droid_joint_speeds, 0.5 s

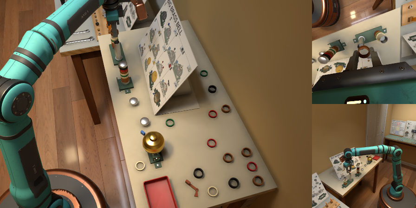R joints -30 10 81 0 89 55, 662 352 167, 0 0 -100, 42 91 0, 34. Camera 266 -535 959, 33 48 -81, 82 -57 0

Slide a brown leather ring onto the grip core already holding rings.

[-0.08, 0.12, -0.08, -0.01, -0.04, 0.06, 1.00]
